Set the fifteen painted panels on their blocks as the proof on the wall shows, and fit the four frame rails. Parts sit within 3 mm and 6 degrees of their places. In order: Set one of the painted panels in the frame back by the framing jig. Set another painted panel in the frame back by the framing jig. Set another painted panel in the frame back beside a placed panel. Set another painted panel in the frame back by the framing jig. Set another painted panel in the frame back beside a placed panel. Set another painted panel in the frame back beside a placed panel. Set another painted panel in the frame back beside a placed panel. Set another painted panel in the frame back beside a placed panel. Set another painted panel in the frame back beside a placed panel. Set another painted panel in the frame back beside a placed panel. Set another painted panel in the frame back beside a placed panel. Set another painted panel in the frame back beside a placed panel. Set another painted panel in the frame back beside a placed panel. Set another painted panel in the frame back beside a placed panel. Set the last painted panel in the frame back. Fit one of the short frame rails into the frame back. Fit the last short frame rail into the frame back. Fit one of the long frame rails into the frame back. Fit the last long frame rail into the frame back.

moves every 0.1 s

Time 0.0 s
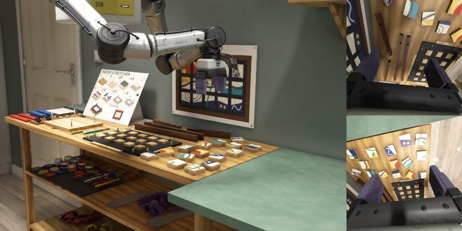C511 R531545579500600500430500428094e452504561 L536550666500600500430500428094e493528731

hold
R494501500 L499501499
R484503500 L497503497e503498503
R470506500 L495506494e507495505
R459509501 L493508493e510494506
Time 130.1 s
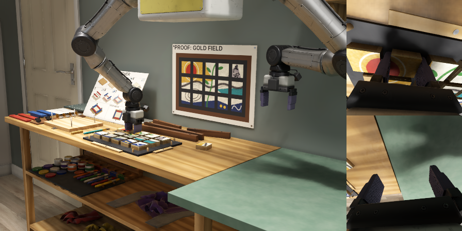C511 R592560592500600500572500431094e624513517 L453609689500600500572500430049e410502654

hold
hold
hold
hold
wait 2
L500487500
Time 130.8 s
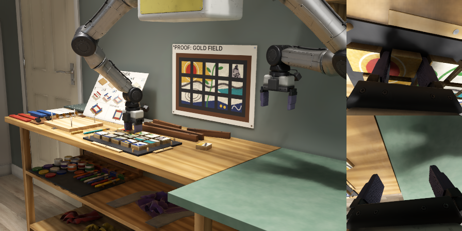C511 R592560592500600500572500431094e624513517 L453608689500600500572500430056e410502654

L501476499500499500506
L507479495500494500500
L518488488500488500500
L532495479500481500500
L540497474500474500500
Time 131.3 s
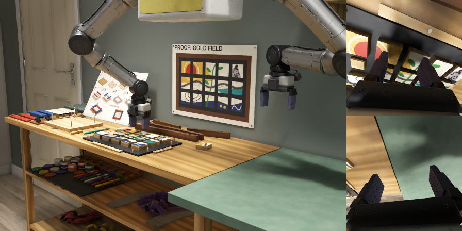C511 R592560592500600500572500431094e624513517 L463600683500600500585500448062e407501652

L545499471500470500500
L547500470500469500500
L548500469500469500500
L548500469500469500500
L547500469500469500500
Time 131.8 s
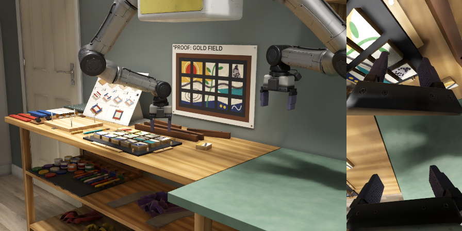C511 R592560592500600500572500431094e624513517 L488600667500600500600500503062e420521632

L547500469500469500500
L548501469500468500500
L548501469500468500500
L548500469500469500500
L547501469500469500500e548513461
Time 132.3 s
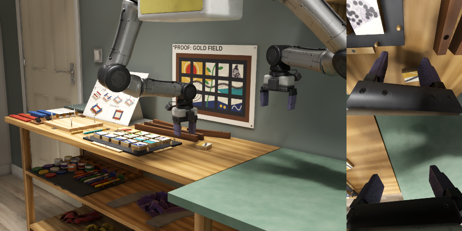C511 R592560592500600500572500431094e624513517 L514600650500600500581500559062e444535610

L544502471500471500500
L540502474500474499500
L530503480500480499500
L520503487500486500500
L509502494
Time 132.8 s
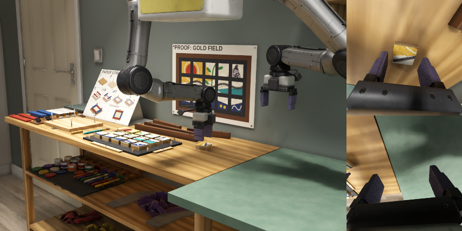C511 R592560592500600500572500431094e624513517 L531601639500600500553500585062e464537595

L503500498
L499500500500500500500
hold
L500500500
hold
L500506500
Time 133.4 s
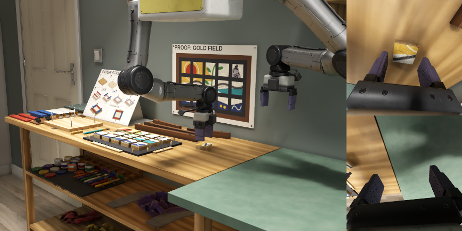C511 R592560592500600500572500431094e624513517 L531602639500600500553500585062e465537594

L500516501
L500522501
L500520500e501502507
L500513500501500500460
L500507500501500500460
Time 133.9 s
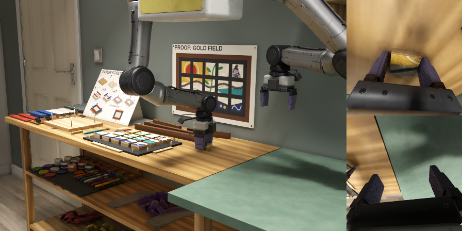C511 R592560592500600500572500431094e624513517 L531610640500600500553500585062e466538597

L501503499500500500460
hold
hold
L499500501500500500460
L499500500500500500490
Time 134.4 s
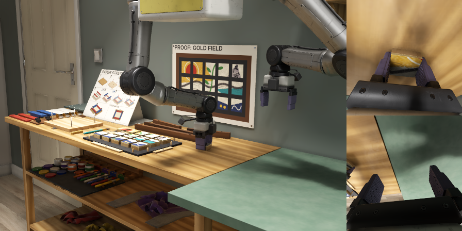C511 R592560592500600500572500431094e624513517 L531611639500600500553500585049e467538597

L500500500500500500490
L500500500500500500490
hold
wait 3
L500487500
L499475501500501500500
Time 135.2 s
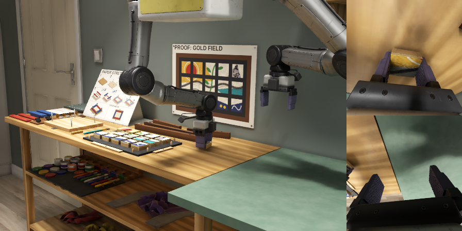C511 R592560592500600500572500431094e624513517 L531607639500600500553500585049e466538596

L491472504500505500500
L481476509500510500500
L468484515500515500500e465497517
L459490521500520500500
L453495524500523500500
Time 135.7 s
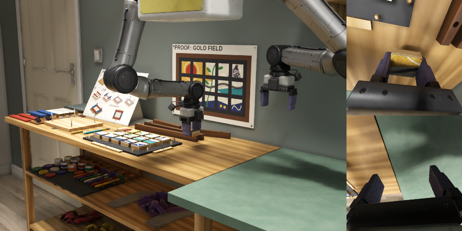C511 R592560592500600500572500431094e624513517 L516598647500600501573499568049e451536601

L452499524500524500500
L451501524499525500500
L451500525499525501500e452479536
L451500525500525500500e454475536
L451500524500525500500e456471534
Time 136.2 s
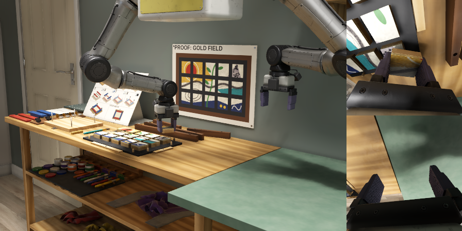C511 R592560592500600500572500431094e624513517 L489598660500600500596500527049e425526618

L451500524500524500500e460469533
L452500525500524500500e464466533
L451500525500525500500
L451500524500525500500
L451500524500525500500
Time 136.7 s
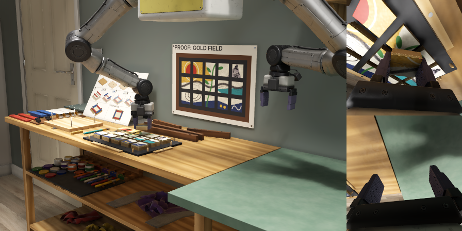C511 R592560592500600500572500431094e624513517 L463598672500600500598500481049e406507636

L451499524500524500500
L451500525500524500500
L452501524500525501500
L454503523501524501500
L459504520500521500500
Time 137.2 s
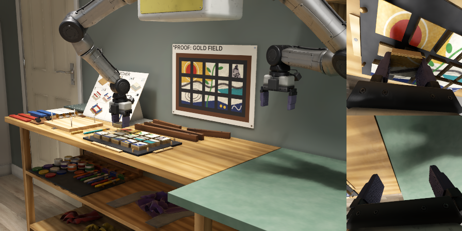C511 R592560592500600500572500431094e624513517 L437599685500600500580500440049e399489652

L469504515500516500500
L479504511500510500500
L490503505500505500500
L497501502
hold
hold
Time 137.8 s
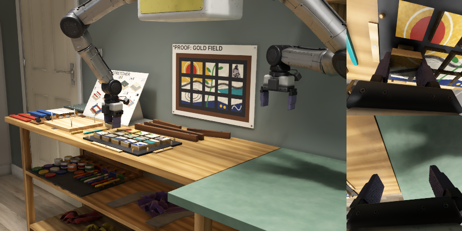C511 R592560592500600500572500431094e624513517 L429600689500600500572500430049e400485657

hold
L500509498
L500518498
L500518498
L500513500501500500500
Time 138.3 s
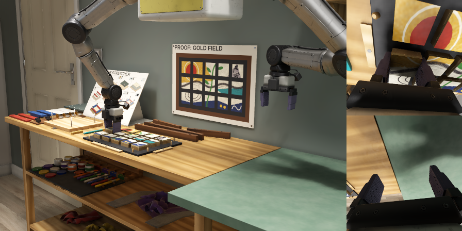C511 R592560592500600500572500431094e624513517 L429606688500600500572500430049e401490655

L499509501
L500508499
L500505500
L500502500
hold
hold
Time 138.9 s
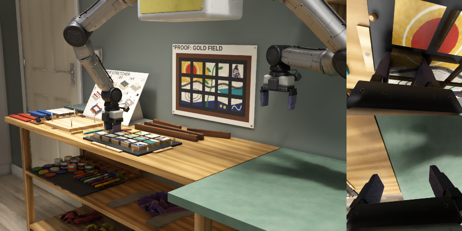C511 R592560592500600500572500431094e624513517 L429609688500600501572500430049e403493654

L500501500500500500510
L500500500500500500507
hold
hold
hold
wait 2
